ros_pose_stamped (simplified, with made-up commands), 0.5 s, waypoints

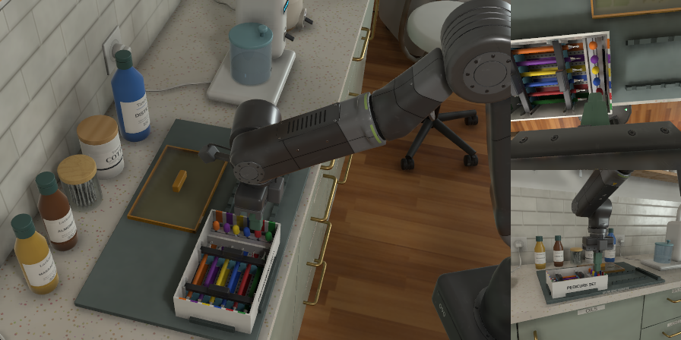R 508 -210 88, 0 0 -100, -44 -90 0, 0. Base. Camera 664 570 1007, -14 -70 -70, -98 19 0
pose: {position: {x: 0.5077, y: -0.2100, z: 0.0881}, orientation: {x: -0.974, y: 0.228, z: 0.001, w: 0.000}}
gripper: {position: 0.0000}
base: {forward: 0.0000, left: 0.0000, turn_left: 0.000}

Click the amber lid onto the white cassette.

pose: {position: {x: 0.5271, y: -0.2149, z: 0.0879}, orientation: {x: -0.974, y: 0.228, z: 0.001, w: 0.000}}
